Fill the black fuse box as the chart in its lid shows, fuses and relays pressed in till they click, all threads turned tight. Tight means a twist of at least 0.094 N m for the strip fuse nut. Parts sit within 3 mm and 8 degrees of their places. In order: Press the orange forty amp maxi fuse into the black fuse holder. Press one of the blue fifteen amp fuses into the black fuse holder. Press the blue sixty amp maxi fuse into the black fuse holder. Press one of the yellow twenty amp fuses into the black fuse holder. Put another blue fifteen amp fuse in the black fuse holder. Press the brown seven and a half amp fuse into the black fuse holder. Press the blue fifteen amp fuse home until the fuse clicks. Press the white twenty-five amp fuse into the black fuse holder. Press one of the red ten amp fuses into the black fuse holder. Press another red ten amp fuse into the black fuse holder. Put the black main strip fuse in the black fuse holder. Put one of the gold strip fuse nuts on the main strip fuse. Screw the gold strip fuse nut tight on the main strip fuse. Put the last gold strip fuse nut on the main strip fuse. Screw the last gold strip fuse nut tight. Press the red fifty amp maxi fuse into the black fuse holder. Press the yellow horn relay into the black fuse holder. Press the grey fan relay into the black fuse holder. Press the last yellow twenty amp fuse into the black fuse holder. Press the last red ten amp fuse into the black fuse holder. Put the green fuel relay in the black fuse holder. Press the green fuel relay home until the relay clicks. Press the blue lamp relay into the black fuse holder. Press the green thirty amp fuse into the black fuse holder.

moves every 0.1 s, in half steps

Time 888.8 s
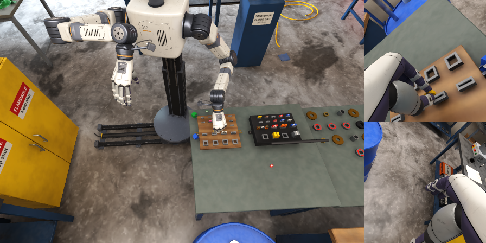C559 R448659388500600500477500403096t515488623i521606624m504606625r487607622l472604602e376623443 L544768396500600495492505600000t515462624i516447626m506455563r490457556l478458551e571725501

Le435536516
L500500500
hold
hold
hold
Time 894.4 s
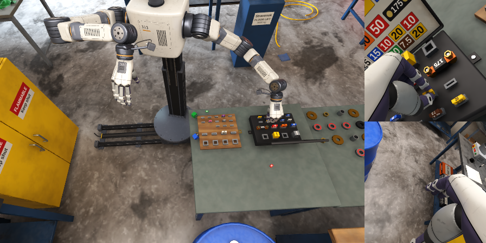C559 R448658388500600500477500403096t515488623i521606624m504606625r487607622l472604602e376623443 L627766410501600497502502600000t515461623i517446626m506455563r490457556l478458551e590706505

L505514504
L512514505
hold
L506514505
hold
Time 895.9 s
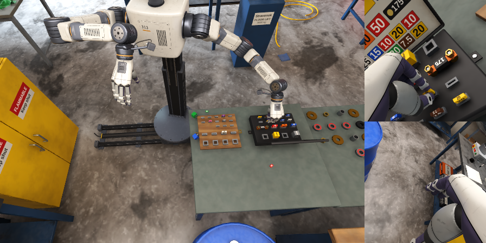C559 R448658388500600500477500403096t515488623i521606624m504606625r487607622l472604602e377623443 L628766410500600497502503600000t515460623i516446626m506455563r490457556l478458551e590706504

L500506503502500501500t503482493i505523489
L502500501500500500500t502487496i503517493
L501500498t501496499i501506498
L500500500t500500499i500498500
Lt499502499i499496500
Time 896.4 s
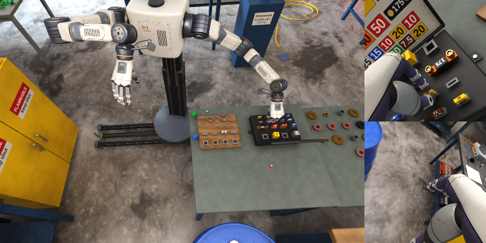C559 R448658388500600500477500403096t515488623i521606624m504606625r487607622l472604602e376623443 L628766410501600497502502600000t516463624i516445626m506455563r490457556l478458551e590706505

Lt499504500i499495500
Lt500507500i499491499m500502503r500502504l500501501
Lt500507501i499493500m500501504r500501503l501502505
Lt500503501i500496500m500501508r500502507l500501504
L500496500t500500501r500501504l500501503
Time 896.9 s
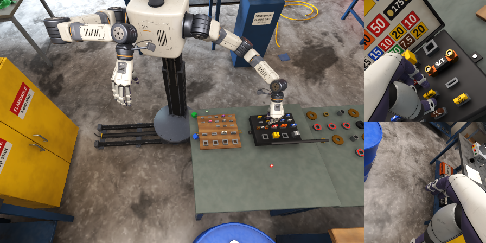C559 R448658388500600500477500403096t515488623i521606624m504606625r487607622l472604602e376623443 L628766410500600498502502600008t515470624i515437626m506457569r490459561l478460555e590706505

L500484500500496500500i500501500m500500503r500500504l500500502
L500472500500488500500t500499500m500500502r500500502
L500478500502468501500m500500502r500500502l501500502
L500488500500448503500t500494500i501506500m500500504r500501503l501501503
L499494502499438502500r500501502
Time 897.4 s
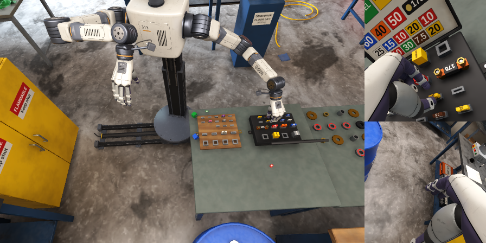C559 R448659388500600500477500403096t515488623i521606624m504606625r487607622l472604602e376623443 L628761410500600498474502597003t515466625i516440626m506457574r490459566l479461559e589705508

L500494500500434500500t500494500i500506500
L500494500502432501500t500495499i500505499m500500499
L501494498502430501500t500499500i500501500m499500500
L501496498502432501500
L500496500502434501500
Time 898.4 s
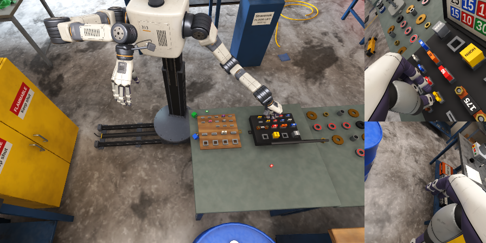C559 R448659388500600500477500403096t515488623i521606624m504606625r487607622l472604602e376623443 L628758410500600499400500508000t515463625i516444626m506457574r490460566l479461559e572726490

L500508500502468501500
L502506501501482498500
hold
L500502500
hold
L500502500
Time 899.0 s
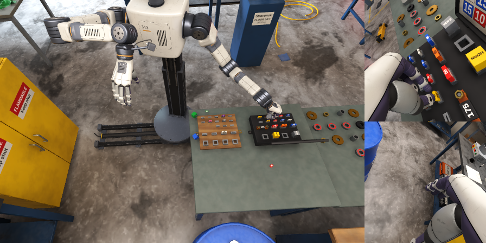C559 R448659388500600500477500403096t515488623i521606624m504606625r487607622l472604602e376623443 L628760410500600500400500497000t515463625i516444626m507457574r490460566l479461559e571727486

L500514500502502501500
L500526500503502503500
L499532502503500503500e502500501
L497532503503500503500
L495536506505500504500
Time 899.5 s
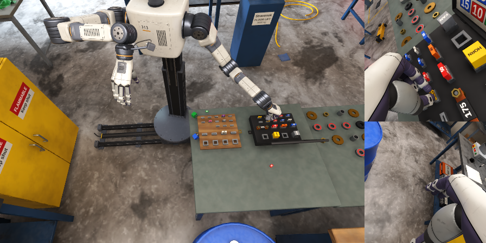C559 R447658388500600500477500403096t515488623i521606624m504606625r487607622l472604602e376623443 L628763410500600501400500498000t515462625i516445626m507457574r490460566l479461559e571727485

L495546506505500507500
L496544505505500507500
hold
hold
hold
L497522503500500503500
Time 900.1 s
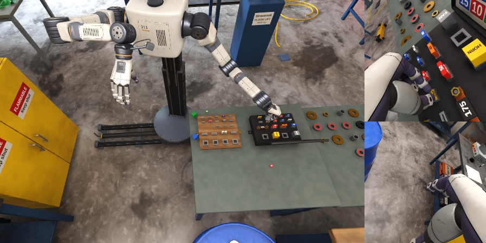C559 R447659389500600500477500403096t515488623i521606624m504606625r487607622l472604602e376623443 L628764411499600502400500498000t515462625i516445625m507457574r490460566l479461559e571727485

L500502500497500500500i499498500
L500480500
L500464500t500500499
L500468500i500501500
Lt499500500i500501500
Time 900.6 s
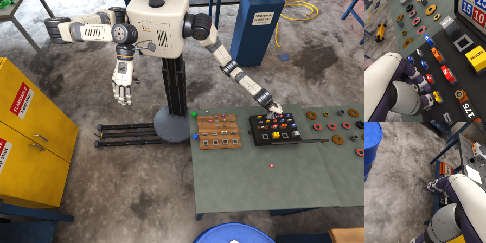C559 R448659388500600500477500403096t515488623i521606624m504606625r487607622l472604602e377623443 L628759410499600501400499498000t515462624i516443625m507457574r490460566l479461559e571727486

Lt500500501
hold
L501502498
hold
L499492502
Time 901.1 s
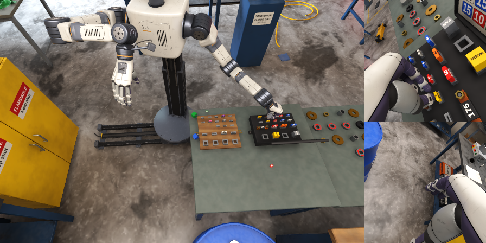C559 R448659388500600500477500403096t515488623i521606624m504606625r487607622l472604602e376623443 L628759410499600501400499498000t515462625i516444625m507457574r490460566l479461559e572726486

L499478502
L500460500
L501442498
L501440498e521484494
L500454500
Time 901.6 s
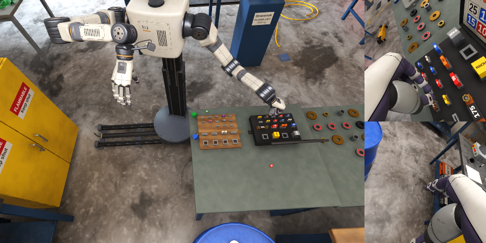C559 R448659388500600500477500403096t515488623i521606624m504606625r487607622l472604602e376623443 L628749410500600500400500498000t515462625i516444625m507457574r490460566l479461559e575724484

L500470500
L500486500
hold
hold
B500500499
B500500492
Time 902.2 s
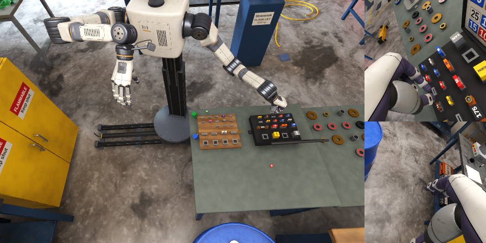C559 R448659388500600500477500403096t515488623i521606624m504606625r487607622l472604602e376623443 L628744410499600501400499498000t515462625i516444625m507457574r490460566l479461559e576723484

B500500480
B500500465
B500500451
B500500440
B500500432
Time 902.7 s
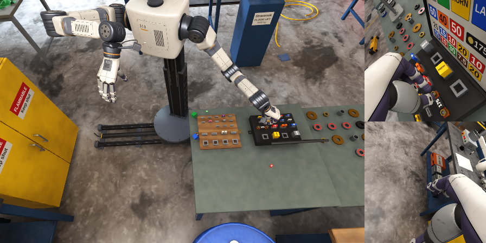C559 R430659393500600500463500407096t515488623i521606624m504606625r487607622l472604602e367623457 L612744389499600501401499512000t515462625i516444625m507457574r490460566l479461559e570723469

B500500428
B500500428
B500500429
B500500434
B500500442
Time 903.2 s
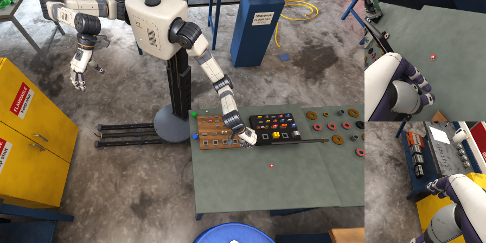C559 R399659408500600500440500420096t515488623i521606624m504606625r487607622l472604602e355623487 L573744358500600501407499538000t515462625i516444625m507457574r490460566l479461559e555723445

B500500453
B500500465
B499500479
hold
hold
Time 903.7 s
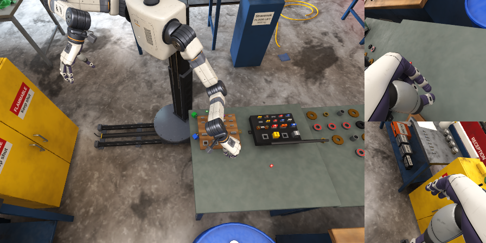C559 R387659418500600500431500427096t515488623i521606624m504606625r487607622l472604602e353623501 L555744348500600501412500548000t515462625i516444625m507457574r490460566l479461559e547723437

hold
hold
hold
hold
hold
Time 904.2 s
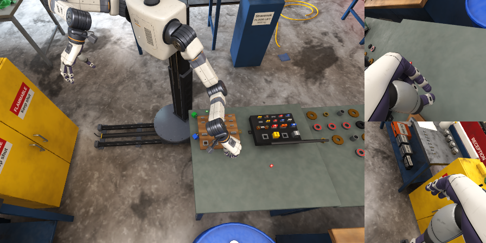C559 R388659417500600500432500427096t515488623i521606624m504606625r487607622l472604602e353623501 L555744348500600501412499548000t515462625i516444625m507457574r490460566l479461559e547723437

hold
hold
hold
L517494488501504496500t500501500
L538488477505510491500
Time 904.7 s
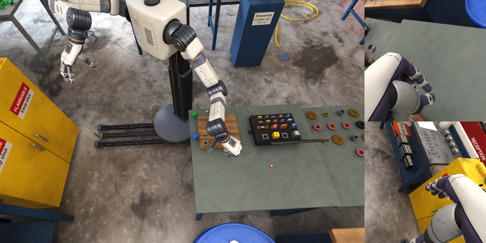C559 R388659417500600500432500427096t515488623i521606624m504606625r487607622l472604602e353623501 L557743347501600501413500549000t515462625i516444625m507457574r490460566l479461559e547722437

L563480459508516484500
L582476446511520481500
L594474440514524477500
L599478444515526476500e542438462
L603498458516528474500e539444475
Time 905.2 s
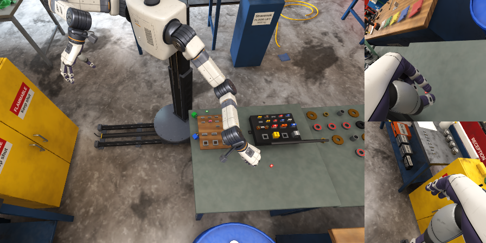C559 R388659417500600500432500427096t515488623i521606624m504606625r487607622l472604602e353623501 L579738334519598511424508565000t515463625i516444625m507457574r490460566l479461559e557709427

L604522478519528474500
L597552502520526475500
L587574520520526475500
L581584531521524478500
L577588536521522478500
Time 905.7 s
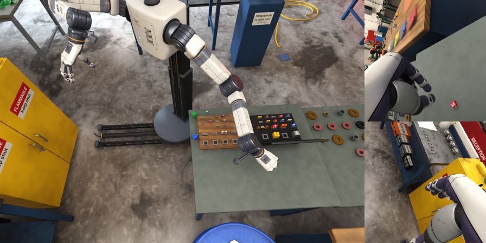C559 R388659417500600500432500427096t515488623i521606624m504606625r487607622l472604602e353623501 L605751336543588522444507582000t515463625i516444625m507457574r490460566l479461559e563704428

L574586536521520481500
L570582535521518481500
L549566523514514486500
R500500500 L525550513508508494500
L511528506
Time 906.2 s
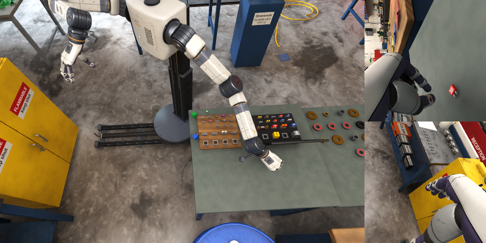C559 R388659417500600500432500427096t515488623i521606624m504606625r487607622l472604602e353623501 L621770343557577528456500590000t515463625i516444625m507457574r490460566l479461559e561705427

hold
hold
hold
L500518500
R500500500 L500534500501502498500
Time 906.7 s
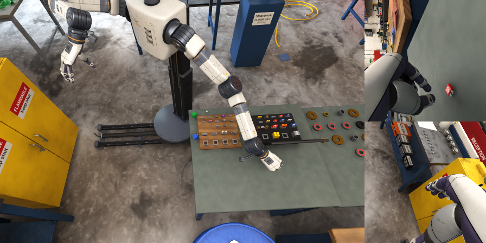C559 R388658418500600500432500427096t515488623i521606624m504606625r487607622l472604602e353623501 L621772344558577528456500590000t515463625i516444625m507457574r490460566l479461559e560705426

L498540499
L498534499
L499526502
L499518502
hold
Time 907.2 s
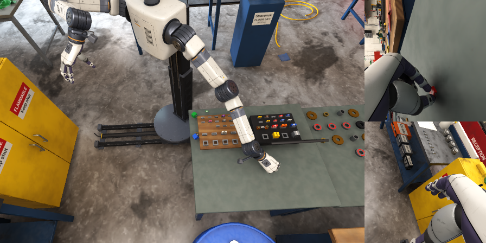C559 R388658418500600500432500427096t515488623i521606624m504606625r487607622l472604602e353623501 L621780344559576528457500590000t514463625i516444625m507457574r490460566l479461559e556707422

L499506502499498502500
L489506504499494502500
L476506504500488500500t501499499
L466506506500486500500
L461506506502484501500t502499499
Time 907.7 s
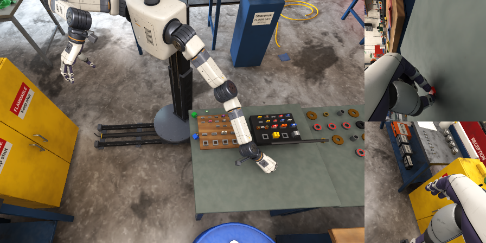C559 R388658418500600500432500427096t515488623i521606624m504606625r487607622l472604602e353623501 L616780344557576531451501587000t514463624i516443626m507457574r490460566l479461559e555708423

L462506508502482501500
L464506506502482501500
L464506506502484501500
L462506508500484500500
L462506508500484500500
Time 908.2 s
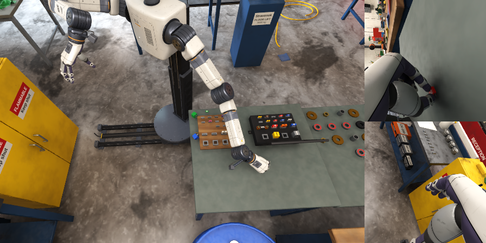C559 R388659418500600500432500427096t515488623i521606624m504606625r487607622l472604602e353623501 L608780346552576538440500580000t515463624i516443626m507457574r490460566l479461559e551711422

L462506508502484501500t500498500i501504499
L462506508502482501500t500494498i501508497m500500498r500500498l500499498
L462506508502482501500m500500497r500500497
L461506506502484501500i501507498m500500497r500500497l501500497
L461506506502484501500t501496499m500500497r500500497l501500498
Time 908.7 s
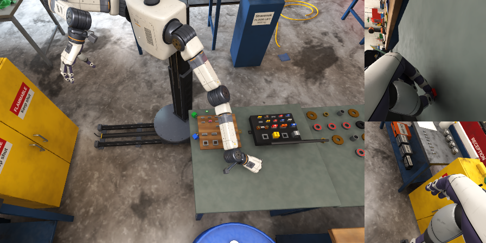C559 R388658418500600500432500427096t515488623i521606624m504606625r487607622l472604602e353623501 L597780347545576546428500570000t514460623i517447624m507457572r490460563l479461557e546714419

L462504508500484500500t502495499i501506498m500500497r500500497l500500498
L464506509500484500500t502494498i501507497m500500497r500500497l500500498
L464506509502484501500t502493498i502508497m500500497r500500497l500500498
L464506506500482503500t502494498i501505498m500500497l501499498
L464506506502482501500t502495499m500500497r500499498l501499498
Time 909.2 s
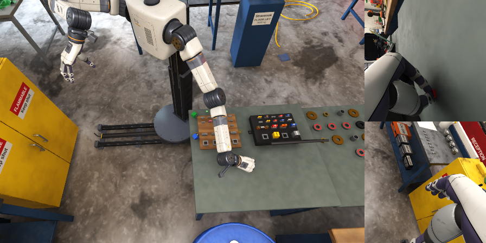C559 R388658418500600500432500427096t515488623i521606624m504606625r487607622l472604602e353623501 L587780349538577552419501558000t515460623i517448624m507456567r490460559l479460554e540715417

L462506508502484501500t501496499i500503499m500500497r500499498l500499498
L461506509502484501500t501497499m500499498
L462506508500484500500t501499499i500502499r499499499l500499499
L462506508500484500500t501499500i500501500m500500501r499499500l500500501
L462506508502484501500t501500500i500500501m500500502r500499502
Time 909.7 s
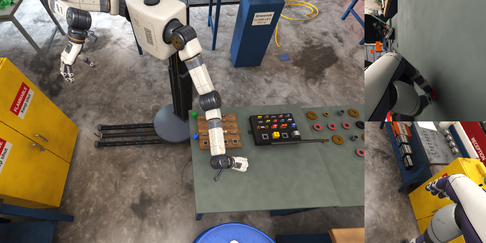C559 R388658418500600500432500427096t515488623i521606624m504606625r487607622l472604602e353623501 L577780351530577557411501546000t514460623i517448624m507456565r490459557l479459552e534716413

L462506508502482501500t501496499i500503499
L462506508502482501500t501497499r500499500
L464506509502484501500t501498500i500502499
L464506509499484502500t501499500i500500499r500500501l500500501
L464506509500484500500t501500500i500499500m500501501r500501502
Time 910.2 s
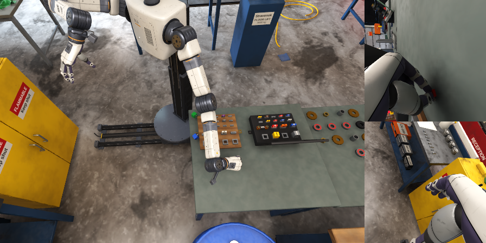C559 R388658418500600500432500427096t515488623i521606624m504606625r487607622l472604602e353623501 L568780352521577560405501533000t514459623i517447625m507456566r490458559l478459553e528716410

L461506509502484501500t501501500m500501502l501501502
L461506509502484501500t501499500i500502500m500501503r500501502
L462506508502484501500t502495499i501506498m500500501r499500500l501500500
L465506507502484501500i501507498m500499498r500499498l500499498
L468506507502486501500t502496499i501505498m500500497
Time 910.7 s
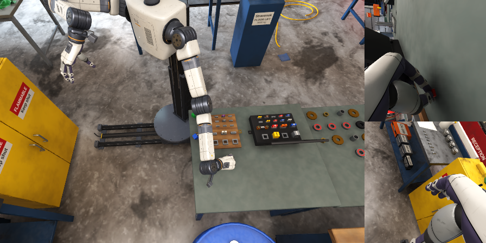C559 R388658418500600500432500427096t515488623i521606624m504606625r487607622l472604602e353623501 L558780354513576563402501519000t514458623i517447624m507456568r490458560l479460554e522715407

L479506506499490502500t501499499i500503499m500500497r500499498
L492504504t501500500i500501500m500500499r500500499
L497492503t501501500m500500501r500501501l500500501
L499476502502500501500i500499500m500500502r500501502l500501502
L499460502t500503501i499497501m499500508r500502507l501502506
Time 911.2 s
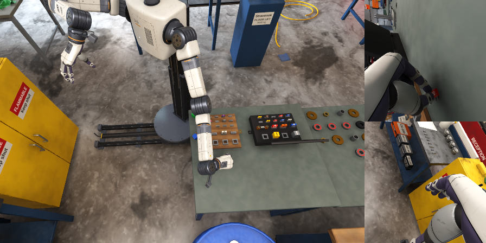C559 R388659418500600500432500427096t515488623i521606624m504606625r487607622l472604602e353623501 L555778355510577563401500515000t515460623i516447625m507456567r490459560l478460554e522716407

L500452500
L500466503t500502501
Lm500500502
hold
hold
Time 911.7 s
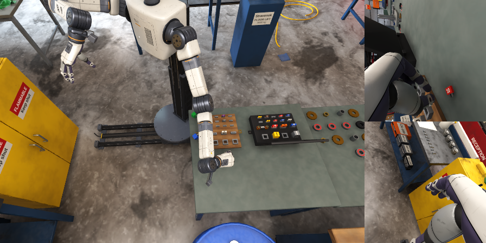C559 R388658418500600500432500427096t515488623i521606624m504606625r487607622l472604602e353623501 L555771355510577563401500515000t515463624i516444626m506456574r490460566l479461559e525717409

hold
hold
L500498500498508506500t501503500i500497500
L502498501494516513500e530516530
L503498503491528524500t500503500
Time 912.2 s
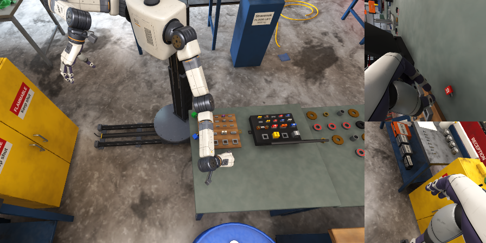C559 R388659418500600500432500427096t515488623i521606624m504606625r487607622l472604602e353623501 L555771355510578561402496520000t515465624i516442626m506456574r490460566l479461559e527718412

L503496503487538531500
L503496503485544534500
L503496503483548533500
L502496504483550533500
L502496504483550530500
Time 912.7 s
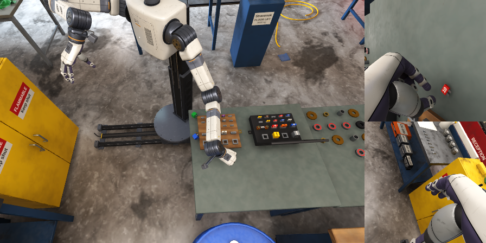C559 R388658418500600500432500427096t515488623i521606624m504606625r487607622l472604602e353623501 L555770355507588546423475559002t515466625i516441626m506456574r490460566l479461559e540724430

L502496504483550527500
L502498504481552526500
L505498504481552523500
L505498504482552522500
L502498504482554519500
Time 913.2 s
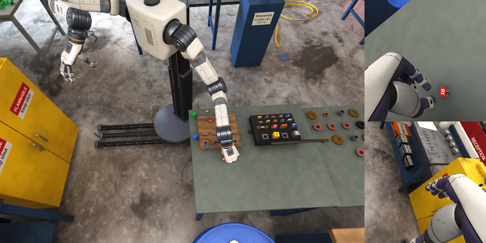C559 R388658418500600500432500427096t515488623i521606624m504606625r487607622l472604602e353623501 L556769355504596528466475591002t515466625i516441626m506456574r490460566l479461559e548725446

L502498504480556517500
L503498503480556515500
L505498504481554513500
L503500505481554510500
L502500504481552507500
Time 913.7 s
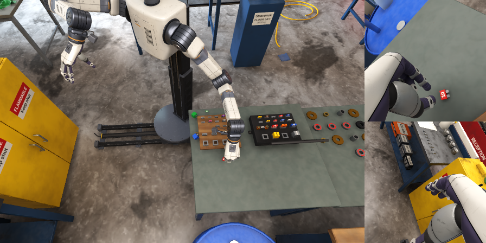C559 R388658418500600500432500427096t515488623i521606624m504606625r487607622l472604602e353623501 L556769355502600508519492598002t515466625i516441626m506456574r490460566l479461559e556721456

L502510501485538506500
L500518500492524504500
L499516502496512502500
hold
hold
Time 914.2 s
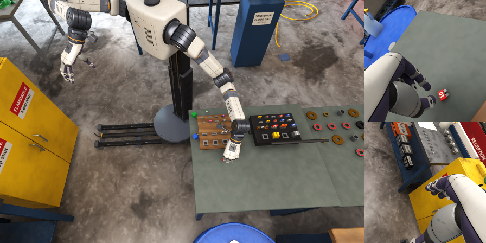C559 R388659417500600500432500427096t515488623i521606624m504606625r487607622l472604602e353623501 L557772355500600500539500592002t515466625i516441626m506456574r490460566l479461559e558720457

hold
L495518503500498500500
L488536505500496500500
L488540505
L496532502
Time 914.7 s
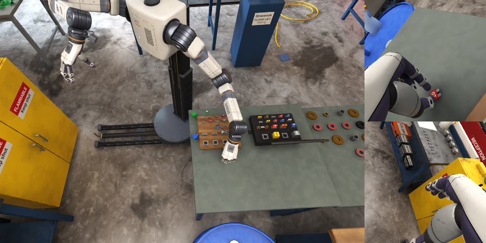C559 R388658418500600500432500427096t515488623i521606624m504606625r487607622l472604602e353623501 L555777356500600500537500593002t515466625i516441626m506456574r490460566l479461559e555722458

L499518502
hold
hold
Lt500494500i500501500
hold
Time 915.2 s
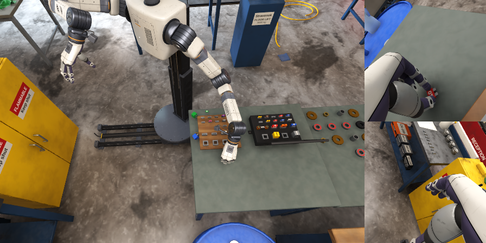C559 R388658418500600500432500427096t515488623i521606624m504606625r487607622l472604602e353623501 L555779356500600500537500593001t515465625i516441626m506456574r490460566l479461559e555723458

Lt500494500
Lt500493499
L501504498t501493498i501508498m500500499
Lt502490496i502513496m500500497r500499498l500499498
L500502500t502486494i503517494r500500497l501500497
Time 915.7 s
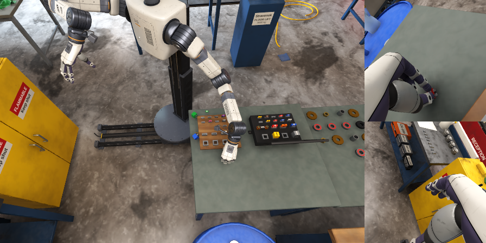C559 R388658418500600500432500427096t515488623i521606624m504606625r487607622l472604602e353623501 L555779356500600500537500593000t515460624i516444626m506456573r490460565l479461559e555723458

L500494500m500500497r500500497l501500497
L500484500m500500497r500500497l501500497
L501470498m500500497r500500497
L498462499m500500497r500500497l500500498
L500474500m500500497r500500497l500500498
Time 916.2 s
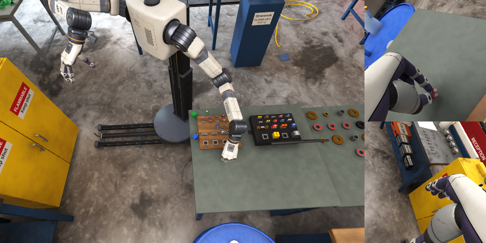C559 R388659418500600500432500427096t515488623i521606624m504606625r487607622l472604602e353623501 L555774356500600500537500593000t514460624i518444626m506456568r490460560l479461554e556722458

hold
L500500500m500500497r500499498l500499498
hold
Lm500500497r499499498
hold
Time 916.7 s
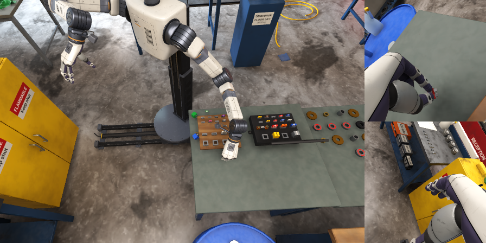C559 R388659418500600500432500427096t515488623i521606624m504606625r487607622l472604602e353623501 L555773356500600500537500593000t514460624i518444626m506456564r490459557l479460552e557721458

L490502502m500499498r500499499l500499499
L472504505500502500500
L451508512500506500500
L435512516500508500500r499498499l500499500
L440520515500506500500
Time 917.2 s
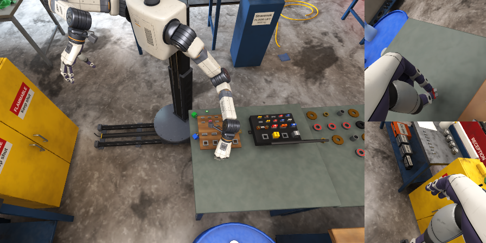C559 R388659418500600500432500427096t515488623i521606624m504606625r487607622l472604602e353623501 L544775359500600500541500591000t514460624i518444626m506455562r490457556l478458551e554723461

L467526509500504500500
L489524504
L497514500
hold
hold
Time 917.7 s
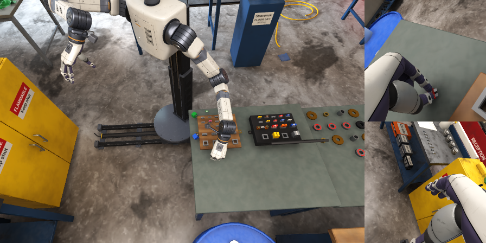C559 R388658418500600500432500427096t515488623i521606624m504606625r487607622l472604602e353623501 L541779359500600500541500591000t514460624i518444626m506455562r490457556l478458551e552725461

hold
L503500500
Lt502486495
Lt502491497i500510496m500500502r500501502l500501501
Lt501500499i499502498m500501507r500501504l501501503
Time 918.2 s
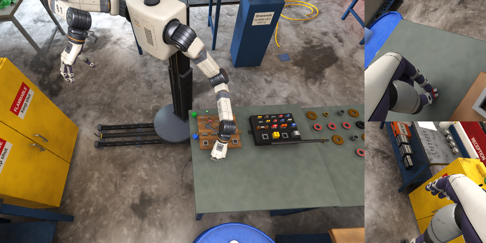C559 R388659418500600500432500427096t515488623i521606624m504606625r487607622l472604602e353623501 L541779359500600500541500591000t514460624i517444626m506455564r490458557l478459552e552725461

Lt501507500i499496500m500500507r501503507l501502507
Lt501507500i499494500m500501509r500502508l501502506
Lt501507501r500501505
L500498500t500503500r500500502l500501502
L500484500r500500501l500500502
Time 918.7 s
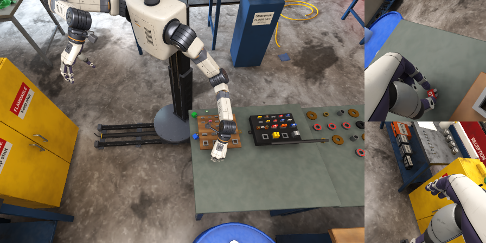C559 R388659418500600500432500427096t515488623i521606624m504606625r487607622l472604602e353623501 L541778359500600500541500591005t515468624i516439625m506457574r490460565l479461559e552725461

L501470498502500504500r500500501
L506470489512502520500
L509480479521504538500
L512488473527506549500t500496499i500504499l500500499
L513492475527506551500t500498500i500502500l501500500
